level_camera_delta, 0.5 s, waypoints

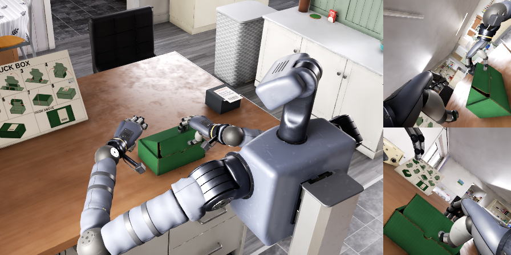R 41 1059 1468, -42 82 39, -58 -57 58, 40, tips 15 20 124, 21 75 126, 4 74 125, -13 73 122, -28 74 109. L -127 989 1348, 6 68 73, -44 67 -60, 66, tips 15 -6 124, 21 -87 126, 4 -87 125, -12 -87 121, -28 -90 109. Base. Camera 2129, 3 57 82, 100 -6 0

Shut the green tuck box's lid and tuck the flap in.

R504510492475504473502t500498500i500501500m500501500r500503500l500504500 L500500500499500499501t500500500i500500500m500500500r500500500l500500500 B500500500
